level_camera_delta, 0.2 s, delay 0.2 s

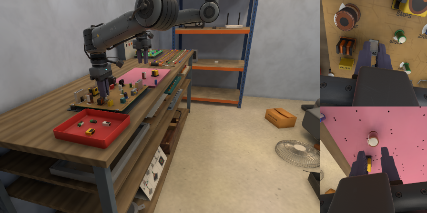R -105 247 1149, 0 100 1, -92 0 40, 27. L -254 312 814, 0 100 0, 29 0 96, 13. Base. Camera 1127, -1 43 90, 100 3 0

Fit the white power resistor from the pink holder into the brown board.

R500500500 L500503500500500500487 B500500500
